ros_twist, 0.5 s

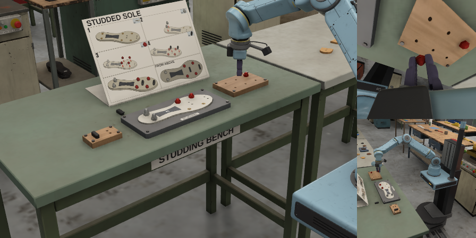R 683 -91 958, 0 0 -100, 68 -74 0, 15. Base. Camera -480 1065 1608, 71 -54 -45, -62 -79 -3

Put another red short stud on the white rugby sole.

twist: {linear: {x: -0.041, y: 0.231, z: 0.013}, angular: {x: 0.00, y: 0.00, z: 1.34}}
gripper: {position: 0.000}
cmd_vel: {linear: {x: 0.000, y: 0.000}, angular: {z: 0.000}}
